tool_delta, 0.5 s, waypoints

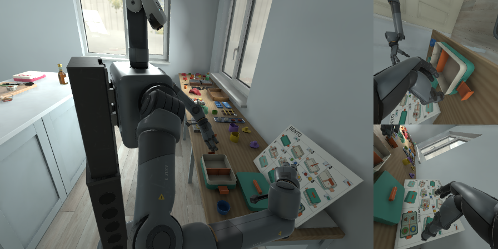R 407 469 478, 60 75 29, 17 -48 86, 96, tips 17 -13 122, 29 106 123, 6 107 125, -18 107 121. L 199 560 838, 61 79 5, -5 -3 100, 40, tips 16 -18 123, 26 -75 124, 6 -75 125, -13 -40 67. Base. Camera 669, 4 46 89, 100 -8 0

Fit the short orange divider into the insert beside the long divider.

R500500500 L487698529501508497501t500500500i500500500m500500500r500500500 B500500500
